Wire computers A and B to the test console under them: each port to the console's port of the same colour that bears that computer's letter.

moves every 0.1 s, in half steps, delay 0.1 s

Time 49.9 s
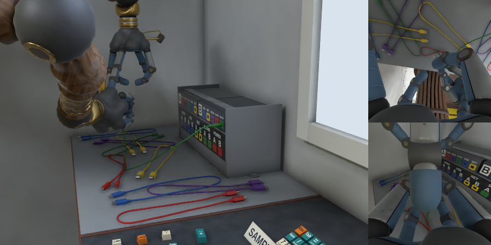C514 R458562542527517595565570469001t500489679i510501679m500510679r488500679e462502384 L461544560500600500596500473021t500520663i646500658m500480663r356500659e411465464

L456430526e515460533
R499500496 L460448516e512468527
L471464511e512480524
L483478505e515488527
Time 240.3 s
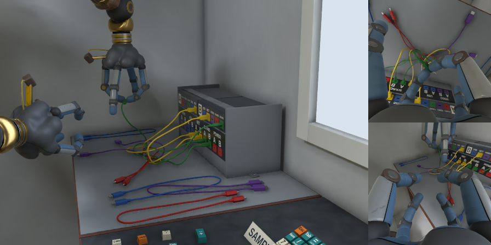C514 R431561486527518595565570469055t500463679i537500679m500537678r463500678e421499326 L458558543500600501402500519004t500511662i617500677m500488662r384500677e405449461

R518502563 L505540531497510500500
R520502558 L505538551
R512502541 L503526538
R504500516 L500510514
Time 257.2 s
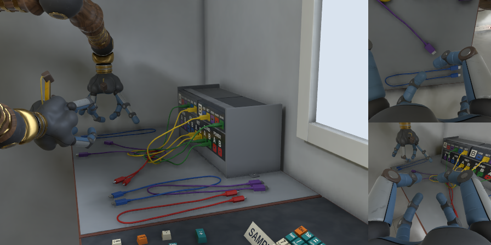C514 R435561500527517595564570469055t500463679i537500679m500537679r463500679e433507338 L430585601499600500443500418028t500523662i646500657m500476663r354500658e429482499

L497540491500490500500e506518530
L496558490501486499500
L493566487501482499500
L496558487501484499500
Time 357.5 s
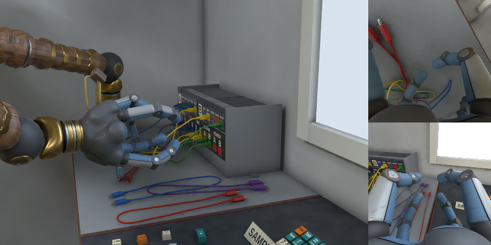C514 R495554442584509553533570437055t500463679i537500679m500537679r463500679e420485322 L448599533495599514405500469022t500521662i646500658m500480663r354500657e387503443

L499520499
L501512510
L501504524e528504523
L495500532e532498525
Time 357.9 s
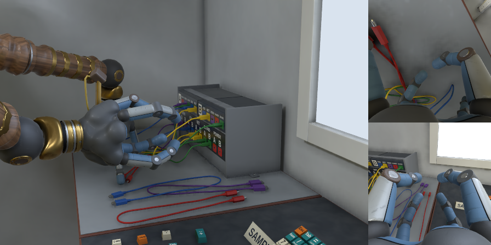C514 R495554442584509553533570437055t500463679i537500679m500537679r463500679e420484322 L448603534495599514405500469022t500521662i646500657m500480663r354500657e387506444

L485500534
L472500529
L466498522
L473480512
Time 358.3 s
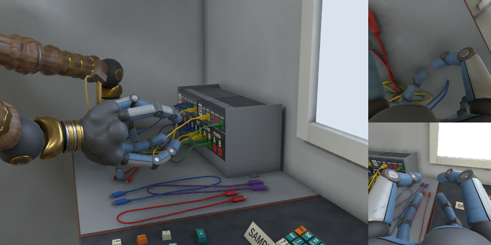C514 R495554443584509553533570437055t500463679i537500679m500537679r463500679e420485322 L445603541495599514405500469022t500521662i646500657m500480663r354500657e391506447

L484464507
L494460500
L499468499
R500502497 L500482497
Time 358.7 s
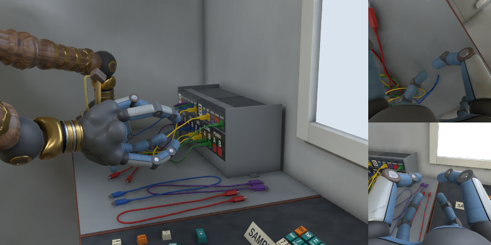C514 R495554442584509553533570437055t500463679i537500679m500537679r463500679e420485322 L441596543496599514405500469022t500521662i646500657m500480663r354500657e390503446

hold
hold
hold
L499486499e515490510
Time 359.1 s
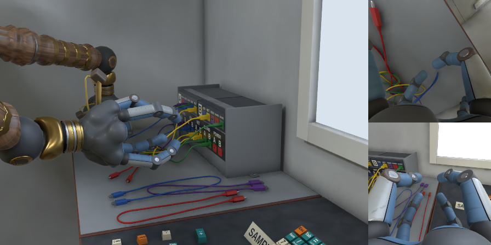C514 R495554442584509553533570437055t500463679i537500679m500537679r463500679e420485322 L441594543495599514405500469022t500521662i646500657m500480663r354500657e390502445

L500466497e517478509
L502442493500502500500e517466506
L506426486497506500500e514456500
L522416465493520498500e513444499
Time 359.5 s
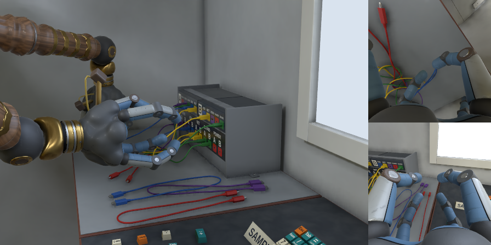C514 R495554442584509553533570437055t500463679i537500679m500537679r463500679e420485322 L442584543496599513404500470022t500521662i646500657m500480663r354500657e390498444

L537416446489534500500e511434497
L548424429486542500500
L555436419484540498500
L561464411487530498500
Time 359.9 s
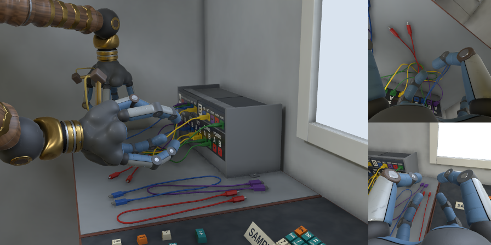C514 R495554442584509553533570437055t500463679i537500679m500537679r463500679e420485322 L450567530499600505400499496022t500521662i646500657m500480663r354500657e389485441

L563494407492520500500e503482503
L559530411e504502502
L551558423499502499500e504524504
L531578451e508542509
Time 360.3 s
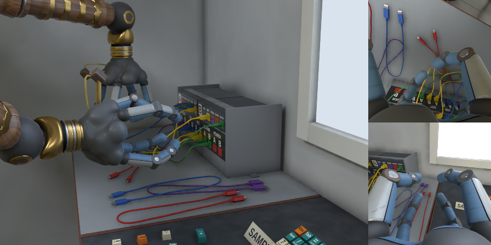C514 R495554442584509553533570437055t500463679i537500679m500537679r463500679e420484322 L463568511499600500400499509022t500521662i646500657m500480663r354500657e388480440

L512578480e512538513
L500570497e514536514
L497546500e512524513
L497524500e508512509
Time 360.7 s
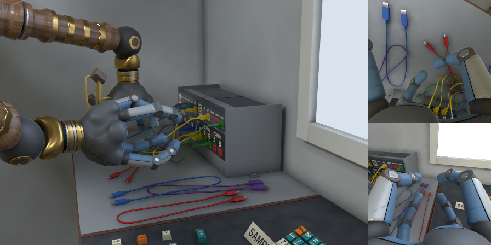C514 R495554443584509553533570437055t500463679i537500679m500537679r463500679e420485322 L467583507499600500400499509022t500521662i646500657m500480663r354500657e388489441

Le511502509
hold
hold
L497516494500502500500
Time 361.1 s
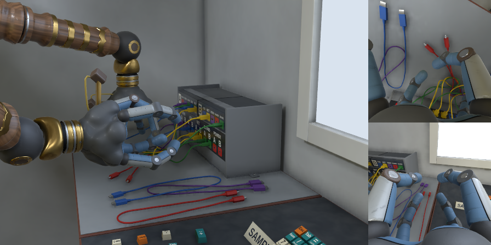C514 R495554442584509553533570437055t500463679i537500679m500537679r463500679e420485322 L466584507500600500400500509022t500521662i646500657m500480663r354500657e388491441

L495536489500506500500
L490556484500510500500
L490566481501512499500
L490564481501512499500e497532506
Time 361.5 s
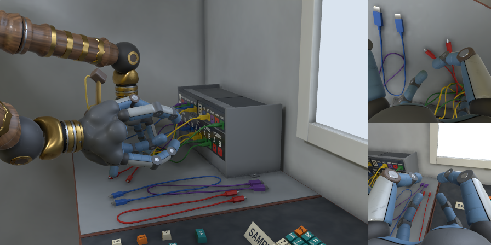C514 R495554442584509553533570437055t500463679i537500679m500537679r463500679e420485322 L465593505500600500401500514022t500521662i646500657m500480663r354500657e387495441

L492552486500510500500
L493538490
L497528494
L499520496
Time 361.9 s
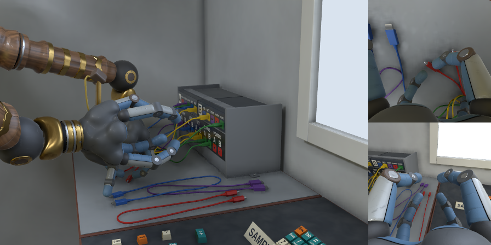C514 R495554442584509553533570437055t500463679i537500679m500537679r463500679e420485322 L464604502500600500402500519022t500521662i646500657m500480663r354500657e385501441

L499518499t500498500m500503500
L500514497t500496500m500505500
L500510497t500496500
Lt500496500m500505500
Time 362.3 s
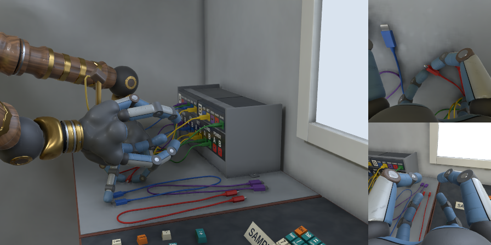C514 R495554442584509553533570437055t500463679i537500679m500537679r463500679e420485322 L464607502500600500402500519016t500518662i646500657m500483663r353500657e385504442

L497506497t500496500m500505500
Lt500496500
L497508497t500499499m500502498
Lt500497498i495500504m500506497r504500503
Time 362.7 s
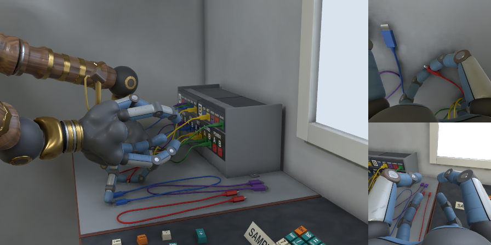C514 R495554442584509553533570437055t500463679i537500679m500537679r463500679e420485322 L464607502500600500402500519009t500515663i646500657m500486663r353500656e384504441

L499504499i493500506r505500505
L499494499i492500506r507500506
L497484497i493500505m500505497r507500506
L497478497t500497498i495500504r507500506
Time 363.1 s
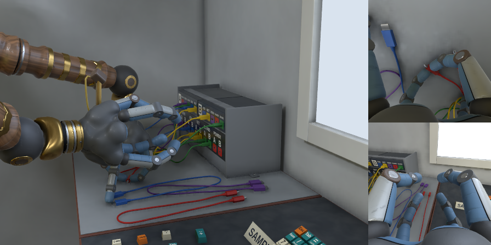C514 R495554442584509553533570437055t500463679i537500679m500537679r463500679e420485322 L464606503500600500402500519006t500514662i639500663m500488662r357500660e384504441

L499472499t500497498i496500503m500505497r507500505e514476503
L500462497t500496498i496500503r506500504
L499452499i495500503m500506496r505500504
L493438510t500495497i494500504m500507495r507500505
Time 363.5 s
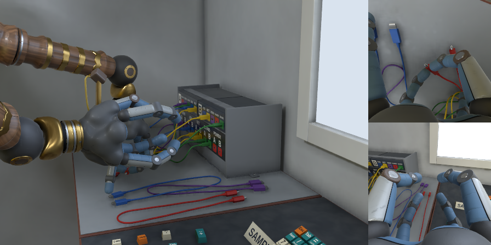C514 R495554442584509553533570437055t500463679i537500679m500537679r463500679e420485322 L464598502500600500402500519006t500513662i633500667m500488662r365500666e384499440

L485426525t500494496i494500504m500508494e511460500
L478432546500490500500i494500504m500509494r504500502e521458508
L470444559500476500500i495500503m500510493r503500502e528466515
L475462555501456501500t500493495i495500503m499511492r505500503e532470519
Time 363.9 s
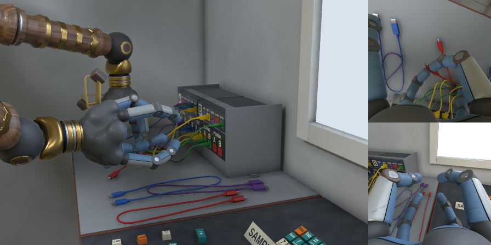C514 R495554442584509553533570437055t500463679i537500679m500537679r463500679e420485322 L460584510500600500401501514005t500513662i626500672m501488662r371500671e385492439

L485472536501442501500i495500502m499512491r506500503
L494480525501434501500t500492494i495500502
L495482521501432501500i495500502r505500502
L494482523501434501500i496500502r506500503e528478520
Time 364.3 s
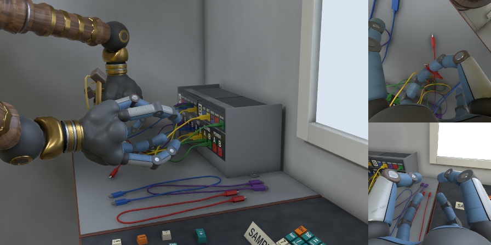C514 R495554442584509553533570437055t500463679i537500679m500537679r463500679e420485322 L457577519500600500405500470005t500513662i620500675m500488662r377500674e388486441

L494482523501434501500
L495482521500434500500
L495482521500434500500i498500501r503500501e526482522
L497482523500434500500e529482525
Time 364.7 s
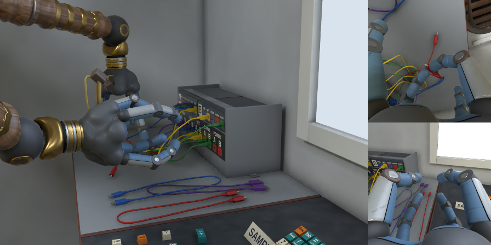C514 R495554442584509553533570437055t500463679i537500679m500537679r463500679e420485322 L456573524500600500431500427005t500513662i617500676m500488663r383500676e391482443

R496502498 L495482521500434500500e526484522
R487504507500496500500e501520504 L494484523501434501500e526482519
R476504521500490500500e483536491 L494480523503434500500
R455506537499484501500e473550490 L495480521501432499500
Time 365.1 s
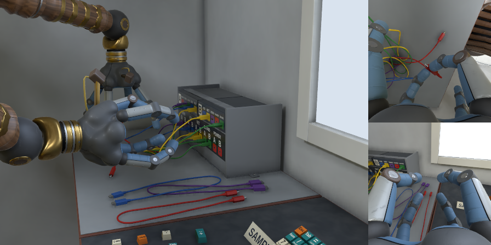C514 R493554444583509555534570437055t500463679i537500679m500537679r463500679e419486322 L456569530499600500475500403005t500513662i616500677m500488663r385500677e394478445

R438510551499480501500e489542497 L494482520500432500500
R426510565499474501500 L495482521500434500500
R416512577497468503500 L495484524501434501500
R413514580497466503500 L495482524500434500500e528486529
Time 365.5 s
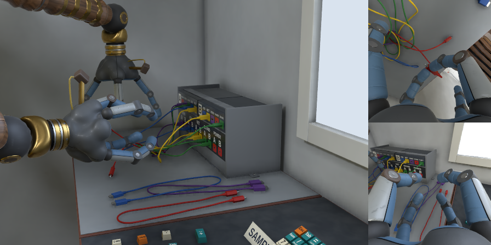C514 R479556458573511568543570443055t500463679i537500679m500537679r463500679e414494320 L455565535500600500526500404005t500513662i616500677m500488663r385500677e397475447

R412514582497466503500 L495482521500434500500e528480529
R411512580497468503500 L494480520501434501500
R411510580497468503500 L495480521501434501500m500513490
R412514582497466503500 L494486523500432500500e528492529
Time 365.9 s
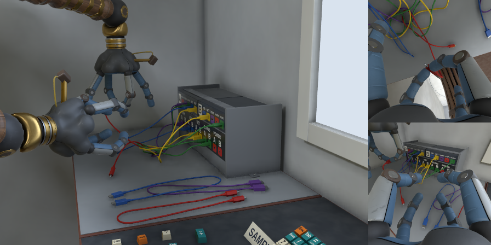C514 R459558477555514583554569453055t500463679i537500679m500537679r463500679e423496326 L454561540500600500570500429005t500513662i616500677m500488663r385500677e400472450

R415514579497468503500 L500488523501434499500e529490533
R424512570497470503500 L511506526501446499500e535504539
R435510559499474501500 L522526526500460500500e541516546
R452506543499482501500 L526532519500478500500
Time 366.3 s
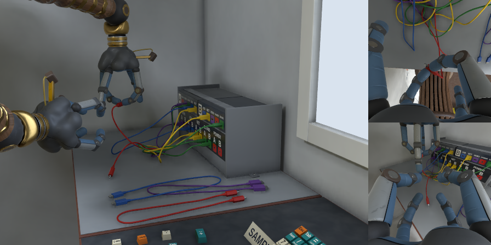C514 R441561495534516592563569464055t500463679i537500679m500537679r463500679e434500336 L455560546500600500594500467005t500513662i616500677m500488663r385500677e403472454

R467508526500488503500 L522530512
R483504511 L511518503
R494502500500496500500
hold
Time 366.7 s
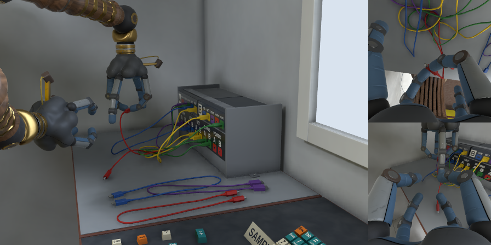C514 R435562500528517595564570469055t500463679i537500679m500537679r463500679e439502342 L459566549500600499596500473005t500513662i616500677m500488663r385500677e407475458

hold
L499502499
hold
R502502496
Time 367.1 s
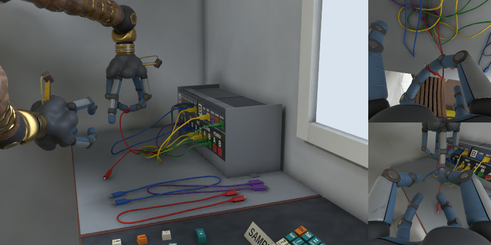C514 R435562500527517595565570469055t500463679i537500679m500537679r463500679e440501342 L459566549500600500596500472005t500513662i616500677m500488663r385500677e407475458

R502502496
hold
hold
R513496499 Lt500493495m500512490
R527488505 Lt500494496m500512491
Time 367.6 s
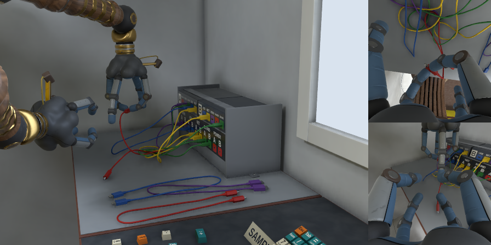C514 R435562500527517595565570469055t500463679i537500679m500537679r463500679e440501342 L459566549500600500596500472005t500513662i616500677m500488663r385500677e407475458

R542482509 Lm500511491
R553478518
R553482546
R544490580
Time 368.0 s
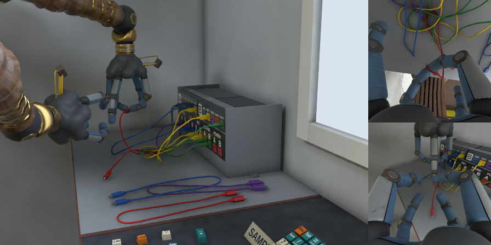C514 R444558503526518595565570469055t500463679i537500679m500537679r463500679e442497344 L459566549500600500596500472005t500513663i616500677m500488662r385500677e407475458

R539498613 Lm500510492
R535502627t500503500i497500500m500497500r503500500
R526506602t500505500i494500500m500495500r505500500 L499502499
R514512564t500505500m500495500r505500500 Lt500495496
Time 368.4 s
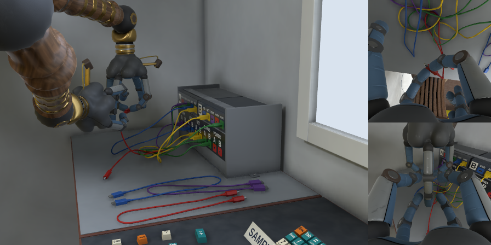C514 R453557526526517595565570470054t500463679i536500679m500537679r463500679e457497367 L459566549500600500596500472005t500513663i616500677m500488662r385500677e407475458

R506522535t500505500i494500500m500495500r505500500
R505530523t500505500i494500500m500495500r505500500
R505532517t500505500i494500500m500494500r505500500
R504528513t500505500i494500500m500494500r506500500
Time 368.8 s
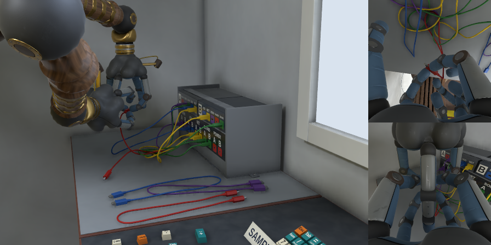C514 R456561537526517595565570469041t500470679i529500679m500531679r469500679e460502378 L459566549500600500596500472005t500513663i616500677m500488662r385500677e407475458

R503520509t500505500i494500500m500494500r506500500
R501510504t500505500i494500500m500494500r506500500
R501504501t500505500i494500500m500494500r506500500 L499498496
Rt500505500i493500500m500494500r506500500
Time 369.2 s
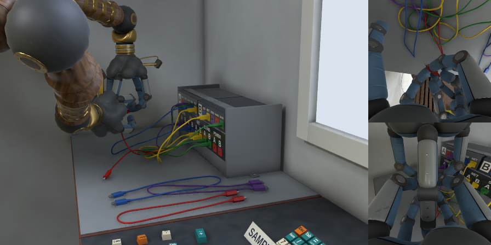C514 R457565540527517595565570469028t500477679i522500680m500524679r476500679e461505381 L459566549500600500596500472005t500513663i616500677m500488662r385500677e407475458

R499500499t500505499i493500499m500494499r506500499 L500498497
R499498499t500506500i493500499m500494499r506500499 L499498499
Rt500505500i493500499m500494499r506500499 L499498499
R500498500t500505500i494500500m500495500r505500500 L497498497
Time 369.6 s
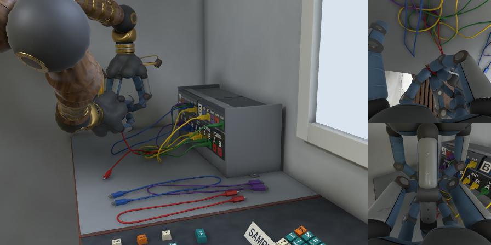C514 R457564541527517595565570469014t500483679i515500679m500517679r483500679e461505381 L459565549500600500596500472005t500513663i616500677m500488662r385500677e407475458

R500498500i499500500m500495500r505500500 L499498496
R501498501t500500499m500495500r505500500 L499496496t500496497m499508494
Rm500494500r501500500 Lt500499499m499503498
R501500501t500502500i497500499m500497499r502500499 L499498496t500501500m500499500
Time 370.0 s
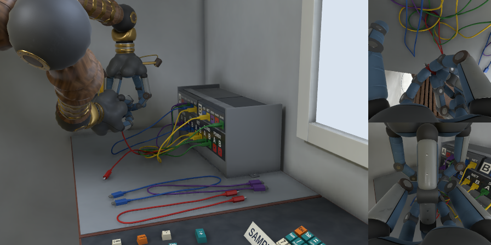C514 R457564541527517595565570469007t500486679i512500680m500513680r487500680e461504382 L459565549500600500596500472005t500513663i616500677m501488662r385500677e407475458

R501498501t500506498i492500496m500493495r508500495 L499498496t500501500m500498500
Rt500507497i490500495m500492494r510500495 Lt500502500m500498500
R500498497t500506497i490500495m500492495r510500495 L500498497t500503500m500497500
Rt500506497i490500495m500491495r510500495 L500496497t500506500i511500494m499493500r489500494
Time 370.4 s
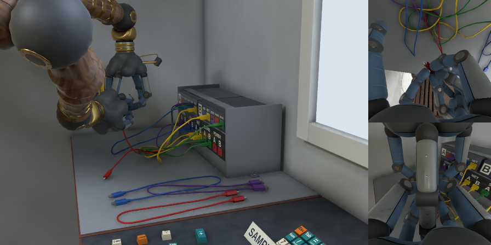C514 R457563542527517595565570469003t500487679i511500679m500510679r489500679e461504383 L459564549500600500596500472008t500514663i616500677m501487663r385500677e407475458

Rt500507496i489500494m500490494r511500494 L501486504i519500489r480500489
Ri488500493 L503476511i520500488
L504464518i518500488r486500491
L505454523i512500491r488500491
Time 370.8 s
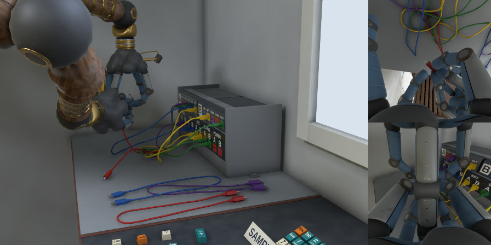C514 R457563542527517595565570469002t500488679i510500679m500510678r489500679e461504383 L460561551500600500596500472020t500520663i632500668m500480662r368500668e407473459

L506442527i508500494r490500492e529468542
L506428533i504500496r493500494e531454550
L491416534i502500498e527450549
L472412535i501500499e520452541
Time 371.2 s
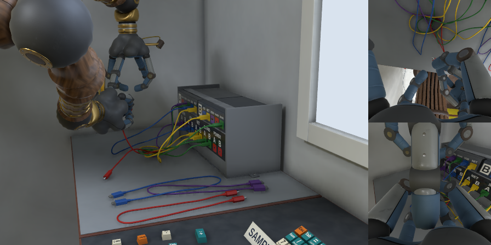C514 R457563542527517595565570469002t500488679i510500679m500510678r489500679e461504383 L461548557500600500596499472021t500520663i645500659m500480663r356500659e410466463

L460424527e515458533
L457438522r499500500e513464531
L466456513e514474529
L476472509e515486527
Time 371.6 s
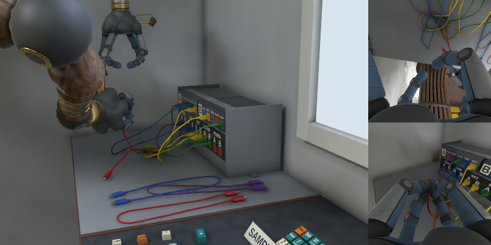C514 R457563542527517595565570469002t500488679i510500679m500510678r489500679e461504382 L454531564501600499596499472021t500520663i646500657m500480663r354500657e410456466

L489486503e515492524
L496498498
hold
hold
